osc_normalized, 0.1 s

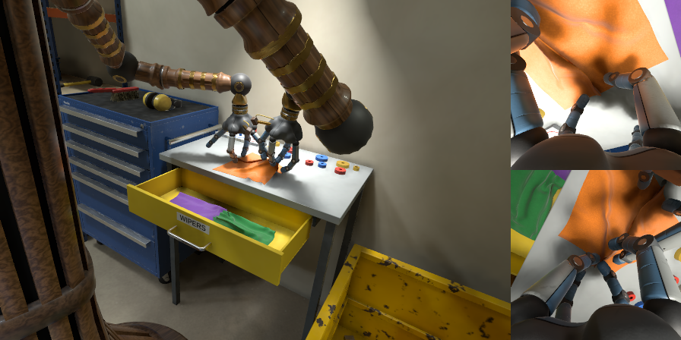R 661 11 918, -2 20 -98, 99 10 0, 0, tips 0 -2 178, 45 0 179, 0 17 176, -44 0 179. L 650 184 886, 7 0 -100, -94 -33 -6, 48, tips 0 34 179, 146 0 157, 0 -34 179, -146 0 158. Base. Camera -140 -637 1342, 67 62 -41, 70 -71 8

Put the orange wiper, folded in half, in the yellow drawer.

[0.000, 0.000, 0.000, 0.000, 0.000, 0.000, 1.00, 0.000, 0.000, 0.000, 0.000, 0.000, 0.000, 0.000, 0.000, 0.000, 0.000, 0.000, 0.000, -0.002, -0.001, -0.002, 0.000, 0.000, 0.000, 0.51, 0.000, 0.000, 0.000, 0.000, 0.000, 0.000, 0.000, 0.000, 0.000, 0.000, 0.000, 0.000, 0.000, 0.000, 0.000]
